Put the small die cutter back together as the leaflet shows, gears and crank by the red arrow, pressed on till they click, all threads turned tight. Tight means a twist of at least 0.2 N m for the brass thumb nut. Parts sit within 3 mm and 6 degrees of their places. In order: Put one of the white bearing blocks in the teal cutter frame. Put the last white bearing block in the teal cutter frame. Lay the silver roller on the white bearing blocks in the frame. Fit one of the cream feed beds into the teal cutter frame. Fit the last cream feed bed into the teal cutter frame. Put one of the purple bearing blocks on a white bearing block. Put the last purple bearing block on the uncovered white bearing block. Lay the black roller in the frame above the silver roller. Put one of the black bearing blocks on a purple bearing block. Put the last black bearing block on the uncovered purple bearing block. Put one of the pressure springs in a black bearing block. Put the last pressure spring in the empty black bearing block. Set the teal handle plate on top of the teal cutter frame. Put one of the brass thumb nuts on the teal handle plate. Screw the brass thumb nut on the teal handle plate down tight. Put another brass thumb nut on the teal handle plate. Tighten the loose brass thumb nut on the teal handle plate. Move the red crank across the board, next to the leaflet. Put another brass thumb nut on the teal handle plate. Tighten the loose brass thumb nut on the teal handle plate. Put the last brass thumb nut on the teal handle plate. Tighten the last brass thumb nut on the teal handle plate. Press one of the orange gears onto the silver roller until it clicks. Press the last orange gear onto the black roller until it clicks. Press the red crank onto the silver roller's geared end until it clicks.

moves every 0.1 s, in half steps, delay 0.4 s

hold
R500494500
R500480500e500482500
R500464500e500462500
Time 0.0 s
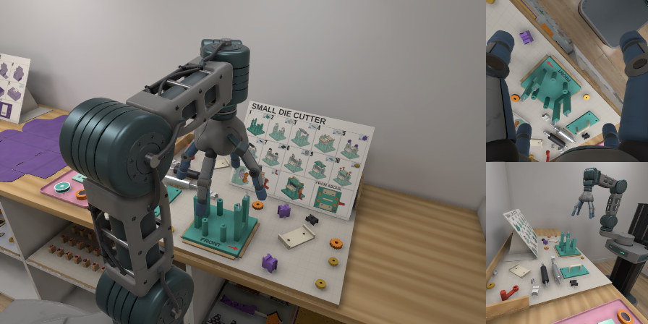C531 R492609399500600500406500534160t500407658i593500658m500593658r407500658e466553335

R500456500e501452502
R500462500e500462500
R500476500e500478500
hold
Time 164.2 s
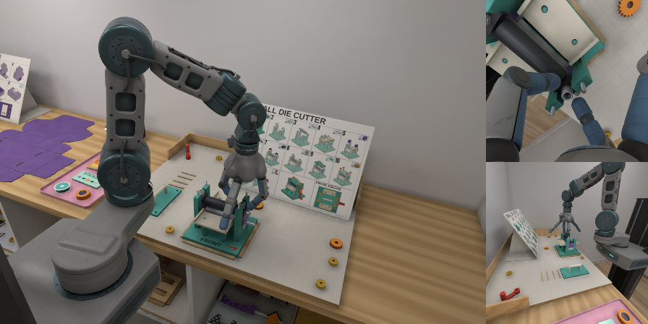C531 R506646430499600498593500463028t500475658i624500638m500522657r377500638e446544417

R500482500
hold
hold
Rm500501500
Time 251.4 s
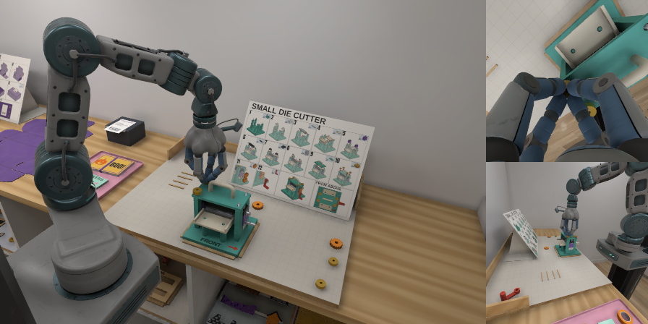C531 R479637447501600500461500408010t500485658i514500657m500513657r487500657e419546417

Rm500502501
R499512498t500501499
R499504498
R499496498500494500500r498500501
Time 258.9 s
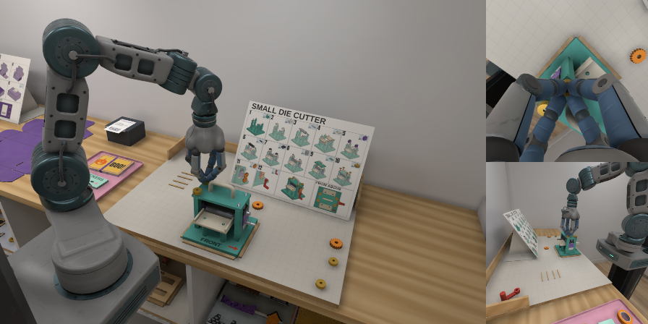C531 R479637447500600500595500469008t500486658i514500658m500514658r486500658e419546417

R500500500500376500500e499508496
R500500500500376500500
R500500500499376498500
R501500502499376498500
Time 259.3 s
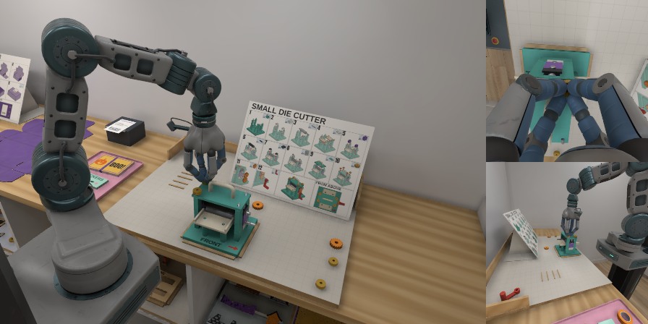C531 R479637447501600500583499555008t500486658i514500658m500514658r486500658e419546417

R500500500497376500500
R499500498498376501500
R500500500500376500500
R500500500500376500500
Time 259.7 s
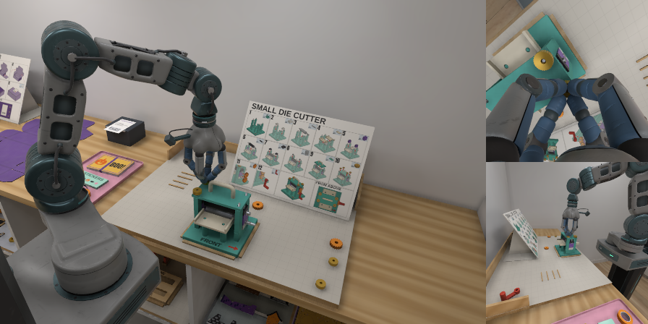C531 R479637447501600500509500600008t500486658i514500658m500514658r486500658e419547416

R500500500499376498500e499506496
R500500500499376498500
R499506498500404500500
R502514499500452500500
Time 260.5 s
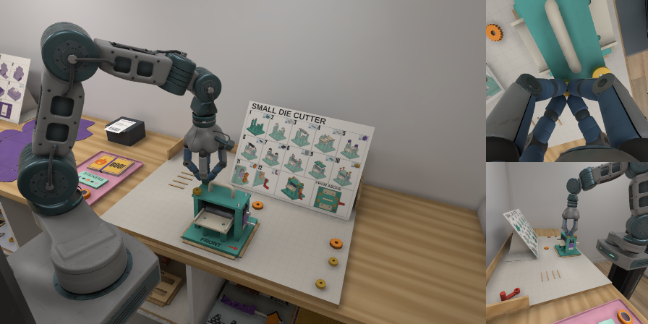C531 R479637447500600500400500494008t500486658i514500658m500514658r486500658e419547415

R500514500501628502500m500501500
R500514500500628500500
R500514500498626501500t500498501
R500512497500626503500e506506501
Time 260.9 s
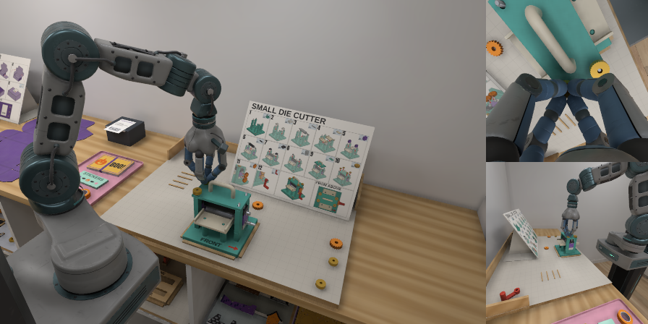C531 R479637447501600500405501531007t500487657i514500658m500513658r486500657e419547416

R500512497501628502500
R499512498501628502500t500498502r500500501
R499512498500628503500
R499512498500626503500
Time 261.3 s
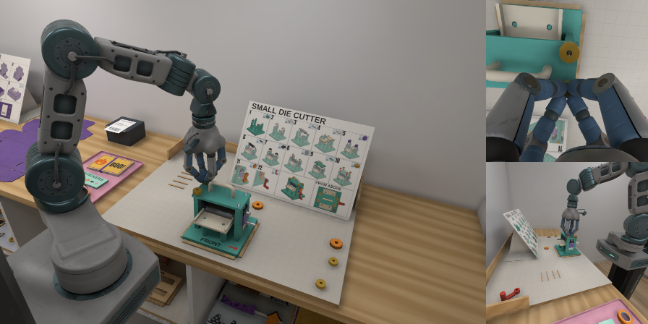C531 R479638448502600500465500594008t500487657i514500657m500514657r486500657e419546416

R499514498501626502500t500497502i499500500
R499514498501626502500
R499514498501626502500
R499514498501628502500t500496502
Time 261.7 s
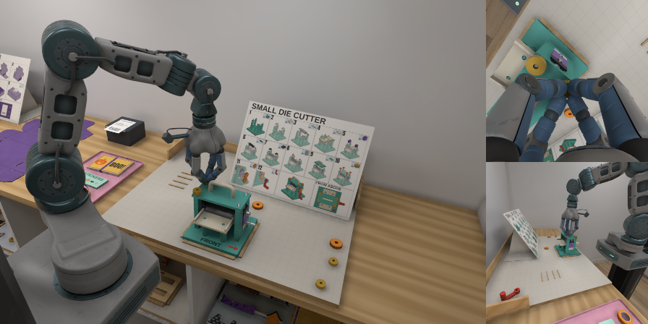C531 R479637448501600500551499586008t500487657i514500658m500514657r487500657e419547416

R497514500501628502500
R497514500501626502500
R497514500500626500500r499500501
R497514500500626500500t500495502i499500499r498500501
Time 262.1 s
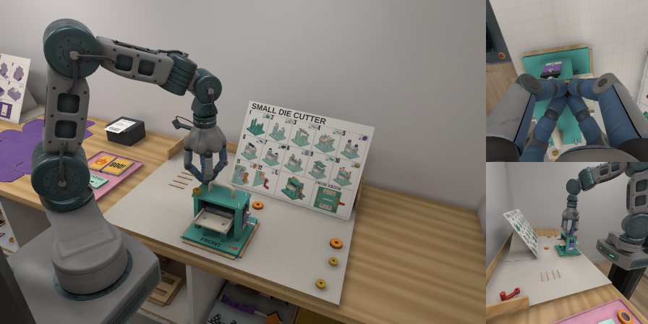C531 R480637447501600500599499514008t500487657i514500658m500514657r487500657e419546417

R497512500500626500500
R498512501500626500500i498500499
R500512500500628500500
R500512500500628500500
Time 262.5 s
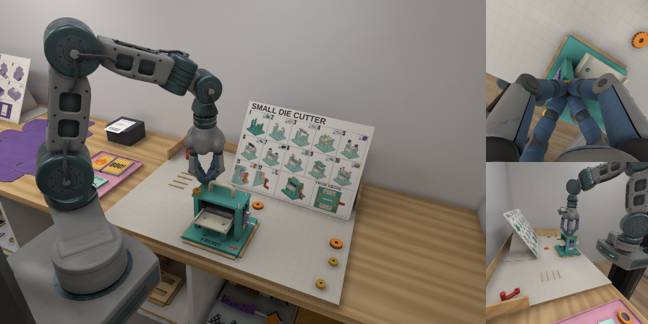C531 R479638447501600500573500432008t500487657i514500658m500514657r487500657e420546417

R500508500500600500500t500482502i512500500m500512500r485500501
R500504500500554500500t500480502i514500500m500514500r483500500
R502500499500502500500t500481501i515500500m500511500
R500496500500460500500t500499499i507500500m500504500r497500499e500506497
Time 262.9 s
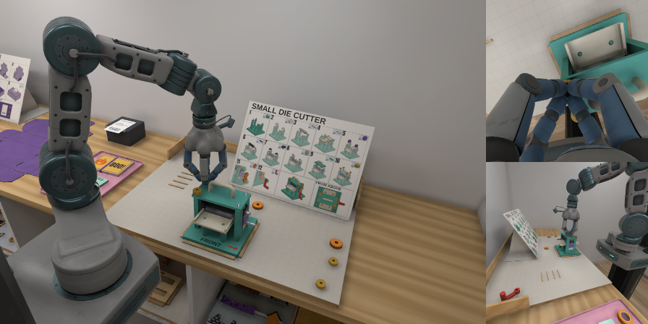C531 R479638447501600500493500400008t500487657i513500657m500514657r487500657e419545417

R500496500498436501500t500506499i501500501m500499500r502500500
R499500498500428500500t500508499i498500501r504500500
R503500500500444500500m500499500
R500500500500472500500
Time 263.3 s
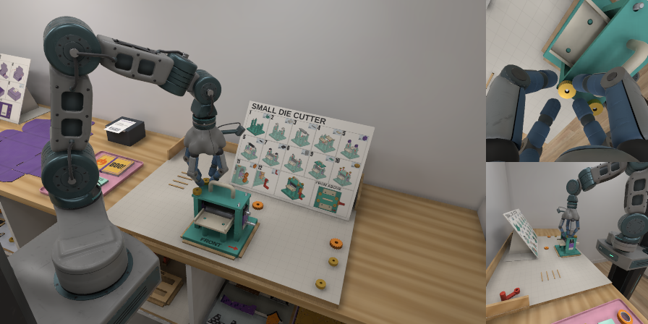C531 R479638447501600500453500412039t500468659i525500657m500526657r472500658e419545417

hold
hold
hold
R500508500
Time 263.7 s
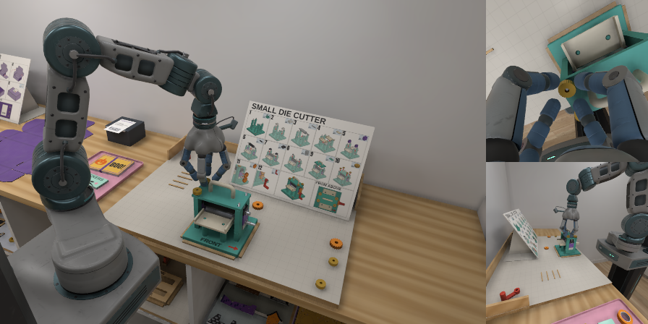C531 R479638447500600500496500400031t500475658i526500658m500525657r475500658e419546417

R500514500
R500516500
R502510499t500505500i495500500m500495500r505500500
R500506500
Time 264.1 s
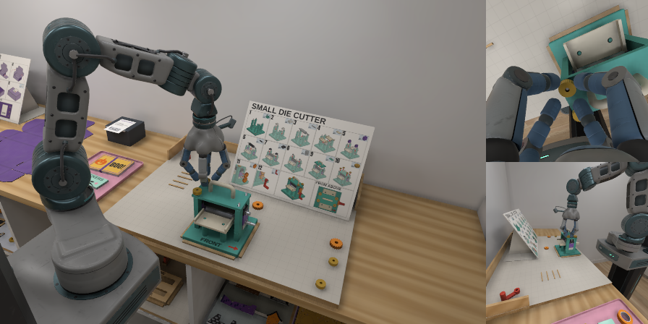C531 R479638447500600500499500400031t500475658i525500658m500525657r475500658e419546417

R500504500t500505500i495500500m500495500r505500500
Rt500501500i495500500m500495500r505500500
Rt500507497i491500496m500491496r509500496
Rt500515492i480500489m500480489r521500488
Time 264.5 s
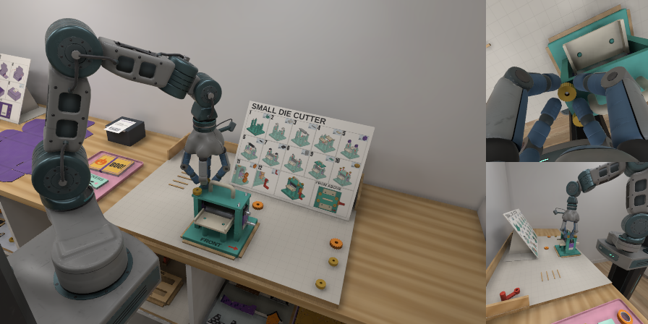C531 R479640447501600500499500400027t500477658i523500658m500523657r477500658e420546417

R498504501500504500500t500520489i473500483m500474484r528500482
R498502501500522500500t500517490i475500485m500477486r526500484
R500502500500542500500t500517490i475500484m500476485r526500483
R500502500501552502500t500518490i473500483m500475484r527500483
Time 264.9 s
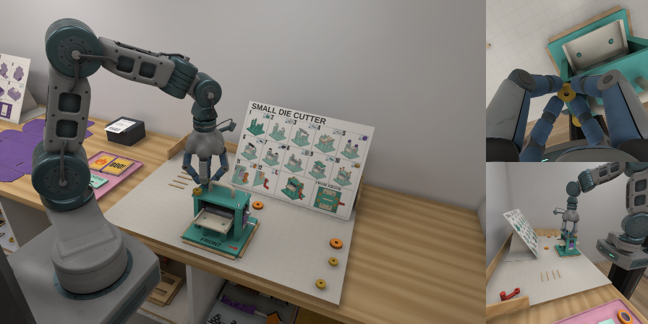C531 R479640447501600500499500400020t500480657i519500657m500519657r481500658e420546417

R499502498501554502500t500519490i472500482m500473483r529500481
R500502500500556500500t500520488i470500480m500471481r531500479
R500502500500554500500t500521488
R500502500500536500500
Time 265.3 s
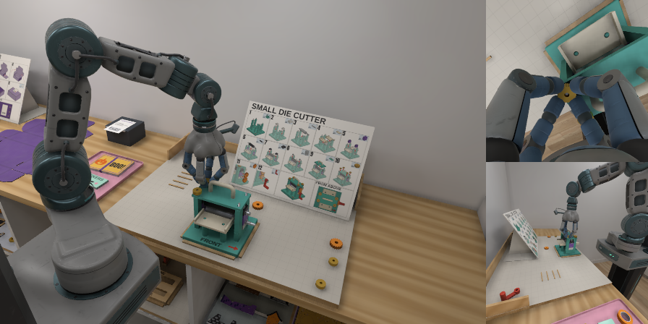C531 R479640447501600500479500402017t500481656i518500656m500518656r482500657e420546417

hold
Ri469499479m500471480
hold
R499502498501504502500i469499479r531499478
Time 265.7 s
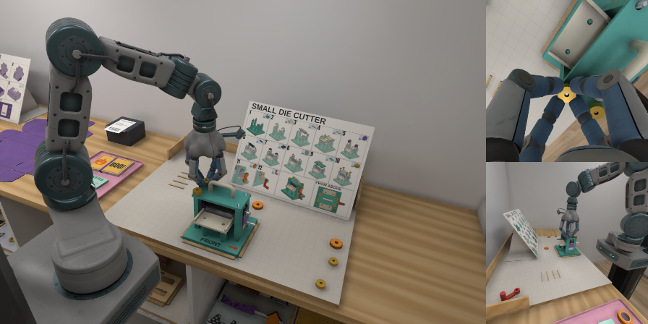C531 R479640447501600500446500416017t500481656i518500656m500518656r482500657e420546417

Ri469499479r532499478
hold
Rt500511495i483500491m500484492r517500491
Rt500501500i500500501m500501500r499500500
Rt500498500i502500500m500502500r498500500
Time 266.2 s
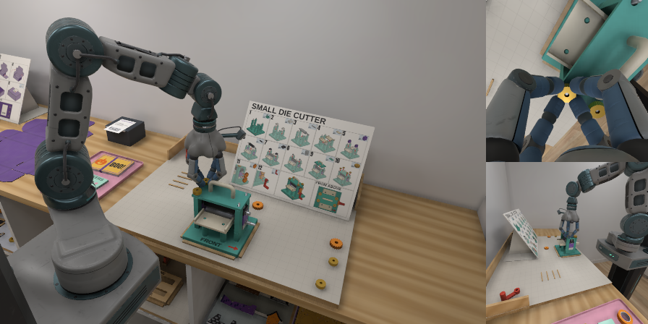C531 R479640447501600500445500417017t500481656i518500656m500518656r482500657e420546418

Rt500497500i503500500m500503500r497500500
R499502498500502500500
Ri502500500
R500502500i502500500
Rm500502500
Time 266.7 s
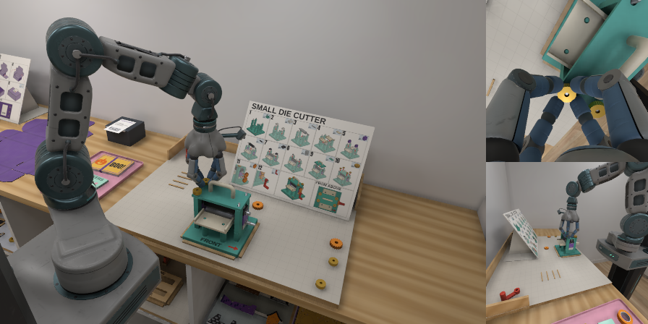C531 R479640447501600500444500417021t500480657i520500657m500520657r480500657e420546417

R500502500500482500500
R500502500500450500500
R500500500500428500500
R501500502500420500500i502500501
R500500500500436500500t500504501i499500502m500499502r504500501
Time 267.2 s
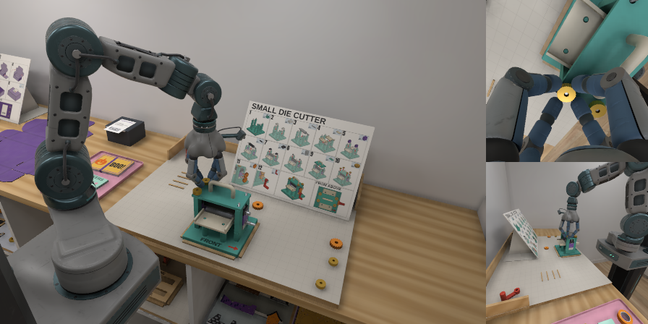C531 R479640447501600500443500418024t500478657i522500656m500521656r478500657e420546417

R500502500500466500500
Rt500504500i497500501m500498501r504500500
Rt500499499i501500500m500496500r501500499
R500504500t500511494i486500493m500487493r515500492
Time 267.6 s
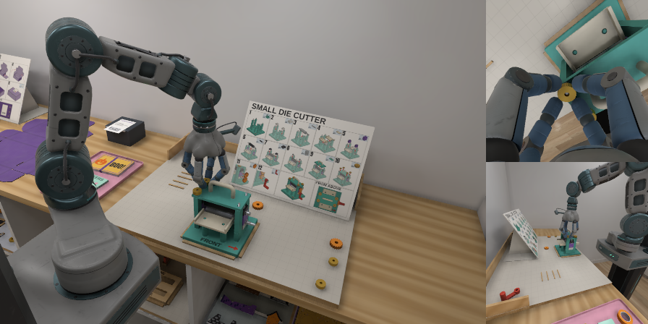C531 R479640447501600500484500401025t500478657i522500656m500522656r478500657e420546417

Rt500519490i474500485m500475486r528500484
R500502500500514500500t500523487i469500480m500471481r532500479
R500502500500534500500i469500481r532500479
R500502500501550502500t500521488i470500481
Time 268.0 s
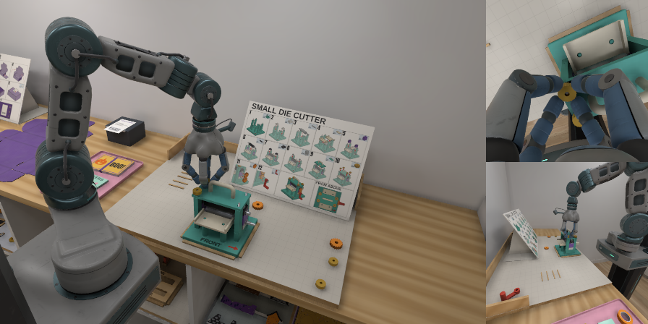C531 R479640447501600500499500400022t500479658i521500658m500520657r481500658e420545417

R500502500501556502500
R502502499500558500500r531500480
R503502498500558500500
R502502496500548500500
